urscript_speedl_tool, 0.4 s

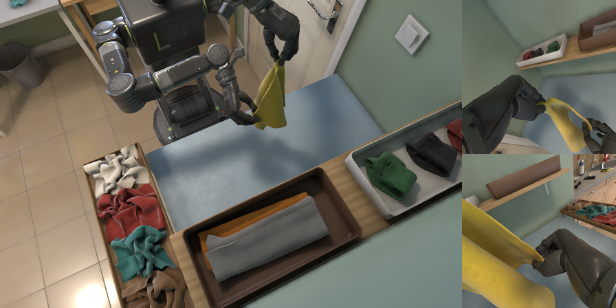R 58 793 467, 76 58 -30, -37 0 -93, 2, tips 16 36 124, 21 54 126, 4 52 126, -12 54 122, -28 52 109. L 112 588 520, 11 98 -16, -88 18 45, 0, tips 15 -38 125, 21 -52 126, 4 -50 125, -13 -47 122, -28 -49 109. Base. Camera 1043, -3 92 40, 100 3 0

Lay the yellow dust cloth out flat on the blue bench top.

speedl(in_tool([-0.001, -0.003, -0.001, 0.00, 0.00, 0.00]), a=5) # right
rq_move(255) # right
set_thumb([0.001, 0.009, 0.001]) # right
set_index([0.000, -0.011, -0.003]) # right
set_middle([0.000, -0.007, 0.000]) # right
set_ring([0.000, -0.011, 0.000]) # right
set_little([0.000, -0.002, 0.001]) # right
speedl(in_tool([0.000, 0.000, 0.000, 0.00, 0.00, 0.00]), a=5) # left
rq_move(255) # left
set_thumb([0.000, 0.000, 0.000]) # left
set_index([0.000, 0.000, 0.000]) # left
set_middle([0.000, 0.000, 0.000]) # left
set_ring([0.000, 0.000, 0.000]) # left
set_little([0.000, 0.000, 0.000]) # left
set_base([0.000, 0.000, 0.000])
